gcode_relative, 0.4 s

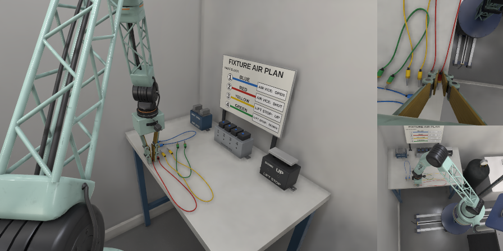R 555 -377 865, 4 0 -100, 0 100 0, 13. Camera -235 -86 1485, 74 -47 -48, -54 -84 0

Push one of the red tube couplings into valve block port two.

G91 G1 X-0.7 Y-1.3 Z11.0 A0.0 B0.0 C-0.5 S7.1
